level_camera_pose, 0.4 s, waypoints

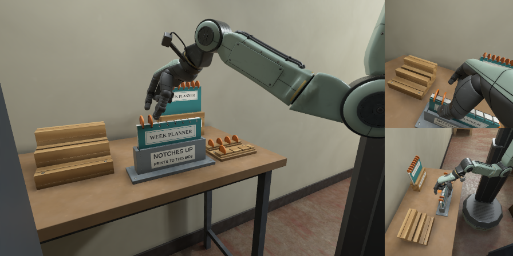R -118 110 607, -42 90 -9, -45 -12 88, 44, tips 19 13 149, 20 99 150, 8 53 90, -14 48 79. Base. Camera 1112, 0 27 96, 100 1 0
R470527402458590491455488588044t500500500i500500500m500500500r500500500 B500500500

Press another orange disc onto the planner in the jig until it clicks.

R488528410458590491455488588044m500500499
